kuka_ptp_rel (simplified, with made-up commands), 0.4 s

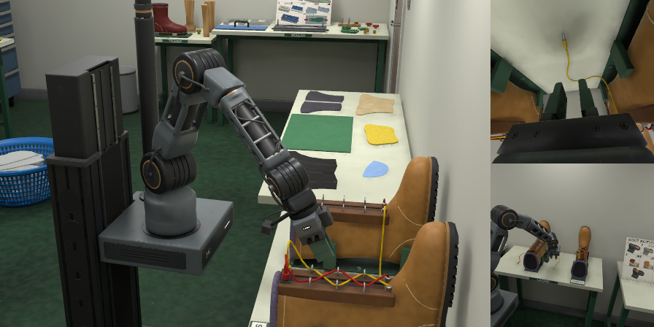R joints 30 19 111 30 32 -61, 506 -203 103, 45 4 -89, -12 99 -1, 23. Torso joints 369. Base. Camera 668 -1458 799, -25 90 -36, 96 26 0

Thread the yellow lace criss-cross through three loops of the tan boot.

PTP_REL {A1 0.20, A2 4.70, A3 -0.06, A4 4.62, A5 -3.01, A6 -6.65}
